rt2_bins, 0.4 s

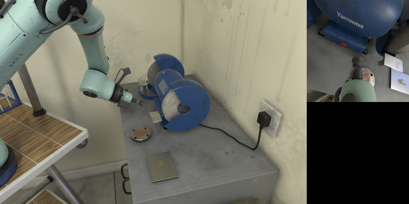R 463 427 102, 55 61 -57, 82 -28 49, 40. Camera 911 -131 542, -49 70 -52, 83 55 -6

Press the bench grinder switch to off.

0 107 146 99 146 142 135 0
